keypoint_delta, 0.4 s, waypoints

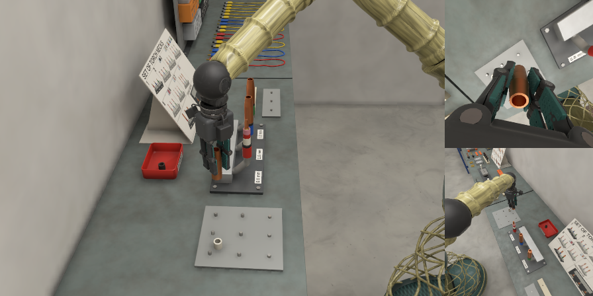R -47 681 904, -1 100 0, 82 1 58, 25. Base. Camera 879, -3 58 82, 100 5 0

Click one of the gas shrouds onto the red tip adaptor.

R537429573529500509474499492 B500500500
